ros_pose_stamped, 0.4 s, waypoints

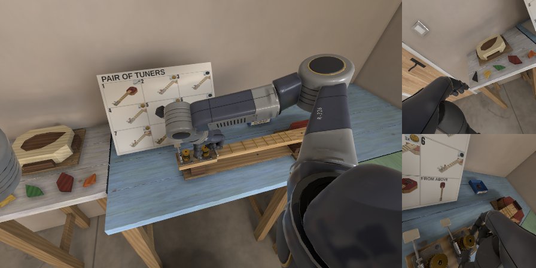R 451 -278 899, 0 0 -100, 31 -95 0, 18, tips 17 24 106, 17 70 108, 6 44 71, -10 40 62, -22 40 56. L 424 389 1068, 0 0 -100, -100 0 0, 96, tips 15 12 123, 21 -106 124, 4 -106 125, -13 -107 122, -28 -104 102. Base. Camera 104 -44 1370, 62 -39 -69, -53 -85 0
right_pose: {position: {x: 0.4510, y: -0.2779, z: 0.8989}, orientation: {x: -0.988, y: -0.155, z: 0.000, w: 0.001}}
right_gripper: {position: 0.0181}
right_thumb: {thumb_x: 0.0168, thumb_y: 0.0239, thumb_z: 0.1062}
right_index: {index_x: 0.0168, index_y: 0.0705, index_z: 0.1077}
right_middle: {middle_x: 0.0063, middle_y: 0.0435, middle_z: 0.0710}
right_ring: {ring_x: -0.0101, ring_y: 0.0400, ring_z: 0.0618}
right_little: {little_x: -0.0220, little_y: 0.0400, little_z: 0.0560}
left_pose: {position: {x: 0.4238, y: 0.3895, z: 1.0676}, orientation: {x: 0.707, y: -0.707, z: -0.001, w: 0.000}}
left_gripper: {position: 0.0960}
left_thumb: {thumb_x: 0.0151, thumb_y: 0.0120, thumb_z: 0.1231}
left_index: {index_x: 0.0211, index_y: -0.1057, index_z: 0.1242}
left_middle: {middle_x: 0.0040, middle_y: -0.1062, middle_z: 0.1253}
left_ring: {ring_x: -0.0125, ring_y: -0.1069, ring_z: 0.1216}
left_little: {little_x: -0.0281, little_y: -0.1044, little_z: 0.1022}
base: {forward: 0.0000, left: 0.0000, turn_left: 0.000}

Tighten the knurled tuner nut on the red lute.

right_pose: {position: {x: 0.4526, y: -0.2813, z: 0.8984}, orientation: {x: -0.868, y: -0.497, z: 0.000, w: 0.003}}
right_thumb: {thumb_x: 0.0161, thumb_y: 0.0236, thumb_z: 0.1062}
right_index: {index_x: 0.0166, index_y: 0.0706, index_z: 0.1078}
right_middle: {middle_x: 0.0063, middle_y: 0.0436, middle_z: 0.0735}
right_ring: {ring_x: -0.0100, ring_y: 0.0399, ring_z: 0.0644}
right_little: {little_x: -0.0209, little_y: 0.0395, little_z: 0.0586}
left_pose: {position: {x: 0.4234, y: 0.3890, z: 1.0678}, orientation: {x: 0.707, y: -0.707, z: -0.001, w: 0.000}}
base: {forward: -0.0003, left: 0.0003, turn_left: 0.000}
